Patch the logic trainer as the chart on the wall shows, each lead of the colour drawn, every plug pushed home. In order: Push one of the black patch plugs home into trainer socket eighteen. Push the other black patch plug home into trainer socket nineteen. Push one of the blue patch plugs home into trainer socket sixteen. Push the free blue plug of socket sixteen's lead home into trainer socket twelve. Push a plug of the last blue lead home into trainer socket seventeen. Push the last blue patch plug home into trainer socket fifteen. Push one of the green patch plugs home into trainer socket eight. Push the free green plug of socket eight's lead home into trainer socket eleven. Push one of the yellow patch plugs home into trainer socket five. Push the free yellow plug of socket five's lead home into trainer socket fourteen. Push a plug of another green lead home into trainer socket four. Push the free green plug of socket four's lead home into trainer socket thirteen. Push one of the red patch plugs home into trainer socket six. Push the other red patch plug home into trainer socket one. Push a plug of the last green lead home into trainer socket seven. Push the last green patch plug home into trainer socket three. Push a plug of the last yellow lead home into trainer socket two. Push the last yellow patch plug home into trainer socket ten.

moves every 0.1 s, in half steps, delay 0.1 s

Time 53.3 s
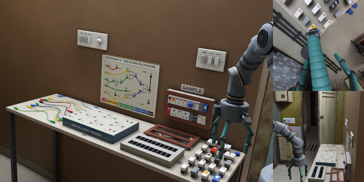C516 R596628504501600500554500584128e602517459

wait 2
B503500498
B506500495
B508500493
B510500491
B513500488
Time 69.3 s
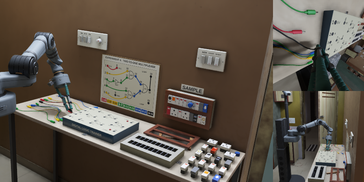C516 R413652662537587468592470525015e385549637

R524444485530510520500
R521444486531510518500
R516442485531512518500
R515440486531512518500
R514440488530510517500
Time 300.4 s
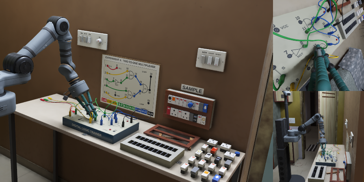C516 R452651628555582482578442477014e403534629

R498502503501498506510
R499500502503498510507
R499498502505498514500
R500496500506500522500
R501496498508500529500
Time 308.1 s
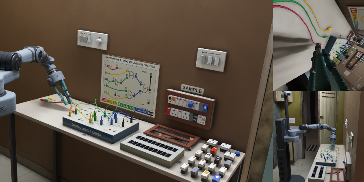C516 R403656691555576467577468555025e359578661

R540516473502510501500
R536520475502510501500
R527520480500508500500
R514522488500504500500
R508520493
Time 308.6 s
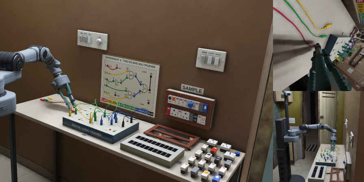C516 R411661685552577463581468549025e366578660

R502520497
R502516501
R500510503
R500504500
R500502500500500500497
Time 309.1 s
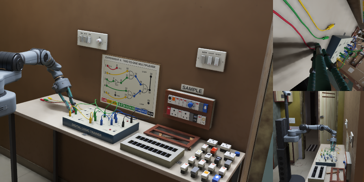C516 R412665685552577463582468548025e366581660

hold
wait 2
R498502499
R498504499
hold
R500504500500500500503
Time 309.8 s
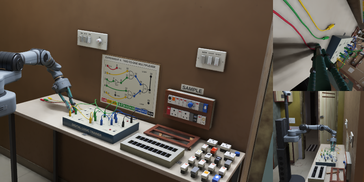C516 R412665685552577463582468548022e366582660

hold
hold
hold
hold
R500504500500500500490
R500504500500500500490
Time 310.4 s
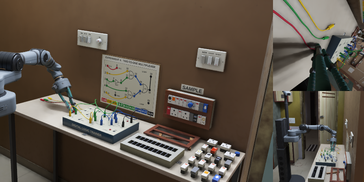C516 R412665685552577463582468548023e366582660

R500504500499500502490
R500502500500500500482
hold
hold
hold
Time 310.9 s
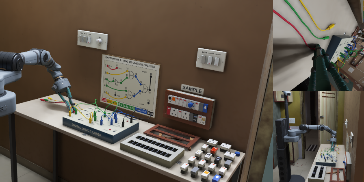C516 R412665685552577463582468548016e366582660

hold
hold
hold
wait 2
R502490501
R503478500502500501500
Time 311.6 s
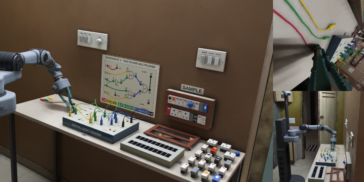C516 R412665685552577463582468548015e366581660

R506464499505500506500
R511456496510500513500
R516452492516502519500
R520450490521502526500
R521448488524502528500
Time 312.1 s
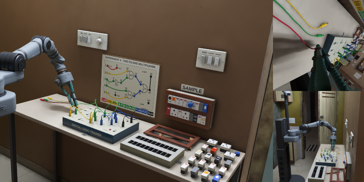C516 R416653683541587473585473544015e375557655

R524448488526502529500
R524450488526500529500
R527452488524500531500
R530454487524502531500
R532460487524502531500
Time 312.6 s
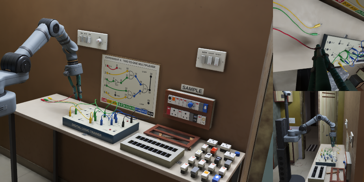C516 R422640680516599496591487539015e391535638

R535466484526500529500
R539470482526500529500
R542474481526500529500
R543478480526500529500
R546482479526500529500
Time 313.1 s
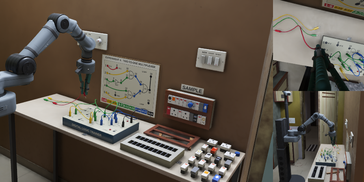C516 R432632675490598519593503537015e409530621

R550486477526500529500
R552492474526500529500
R554494475527500530500
R554494475527500530500
R552494474526500529500
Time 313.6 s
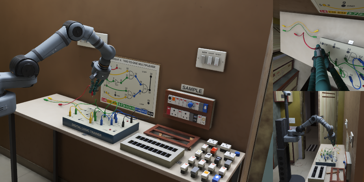C516 R446629668464584541590519539015e431540607

R550498473527500528500
R548506476524502525500
R537530480518502519500
R524552488513500512500
R511562496507500508500
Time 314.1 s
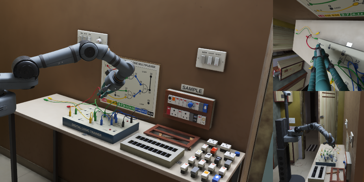C516 R457634662449565556585529544015e447562597

R504562498
R502550501
R502532501
R500514500
R500504500
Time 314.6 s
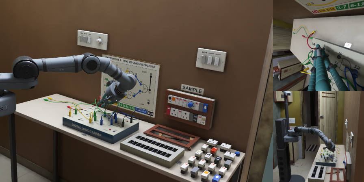C516 R458645662448564556585530544015e448572597

hold
hold
R498506499
R497510498
R495514496
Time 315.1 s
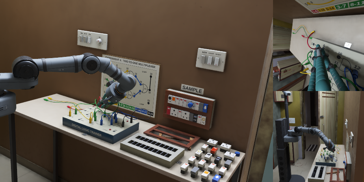C516 R457647662448564556585530544015e448572597

R497516498499500502500
R498514499
R498512499
R500510500
R500508500
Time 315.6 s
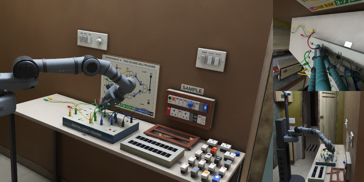C516 R457650661448564556585530544015e448575597

hold
hold
hold
R500506500498500499500
R500506500496500495500
R500508500492500491500
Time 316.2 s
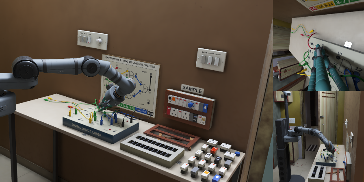C516 R457650661448564556585530544015e448575597

R500510500487500488500
R501512498484500485500
R501510498484500485500
R502510497487500490500
R504512498490500493500
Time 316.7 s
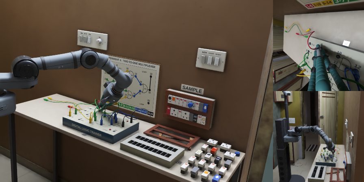C516 R456651662456575549588526540015e445565602

hold
hold
R503508500
R503504500497500498510
R503500500493500492506
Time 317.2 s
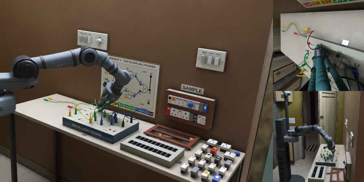C516 R457651661457577547588525540016e445564602

R500496500490500490500
R497494500484500485500
R499494502477500480500
R496492505474502478500
R495492504473506480500
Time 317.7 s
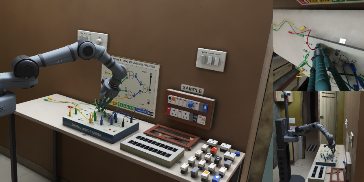C516 R457650661467588535591519536021e437554609

R494490505473510480500
R495490506473510480500
R494492505473508480500
R494492505474508481500
R495492504479508484500
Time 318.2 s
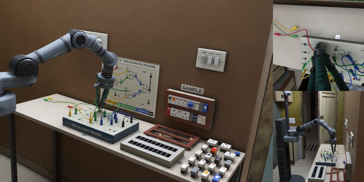C516 R456648663486598516596510526021e427547617

R498494503484506488500
R500498500490502493500
R500500500
hold
R500500500500500500479
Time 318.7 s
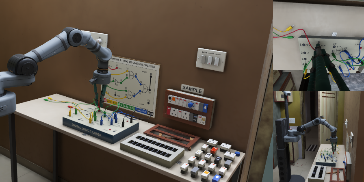C516 R455646663496600504598503521021e422546623

hold
hold
hold
hold
hold
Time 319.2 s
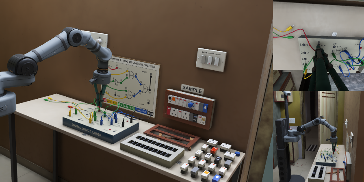C516 R455646663496600504598503521006e422546623

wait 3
R500502500
hold
R500504500
R500506500
R500512500
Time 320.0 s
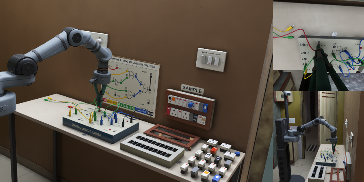C516 R455646663496600504598503521005e422546623

R500520500
R500528500
R500532500
R500536500499500502500
R500538500
